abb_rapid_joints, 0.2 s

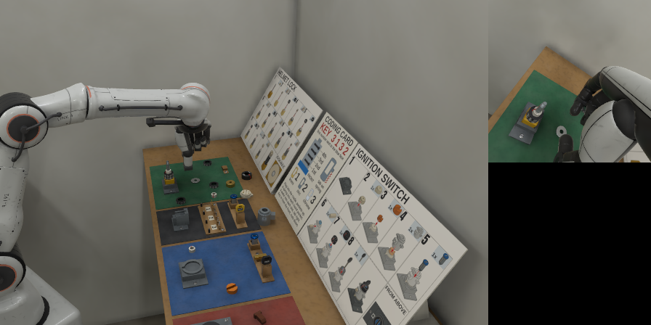R joints 17 15 88 17 78 -101, 647 -34 88, 1 3 -100, 65 76 3, 22, tips 24 36 155, 24 97 157, 9 62 105, -14 57 93, -31 57 83. Torso joints 329. Base. Camera -207 -997 800, 66 57 -49, 64 -76 -1
MoveAbsJ [17.0,15.0,88.0,17.2,78.0,-101.4], vmax, fine, tool0;
g_MoveTo 21.7;
Set_thumb [23.5,36.3,154.6];
Set_index [24.0,96.6,156.5];
Set_middle [9.2,61.9,105.2];
Set_ring [-14.0,56.9,93.3];
Set_little [-30.9,56.6,83.4];
Set_torso [328.9];
Set_base [0.0,0.0,0.0];

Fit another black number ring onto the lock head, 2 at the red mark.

MoveAbsJ [18.1,15.2,89.3,19.4,69.5,-92.9], vmax, fine, tool0;
g_MoveTo 21.6;
Set_thumb [23.6,36.3,155.1];
Set_index [24.0,95.9,156.5];
Set_middle [9.2,61.9,105.4];
Set_ring [-14.1,56.9,93.7];
Set_little [-30.0,55.6,84.0];
Set_base [-0.1,0.1,0.0];
